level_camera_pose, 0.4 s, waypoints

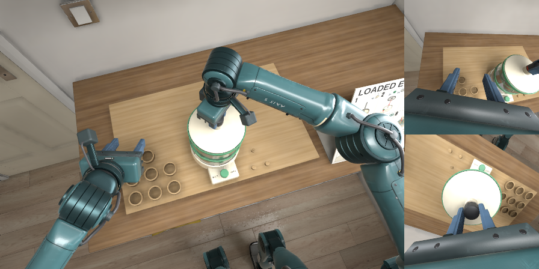R 30 559 260, 0 100 0, -58 0 -82, 33. L -186 524 179, 2 69 72, 100 0 -3, 54. Base. Camera 1682, -2 93 36, 100 2 0
R507640315500600500442500418033 L453631295502569572600500497054 B500500500

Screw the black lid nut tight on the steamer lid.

R508640315500600500410500456000
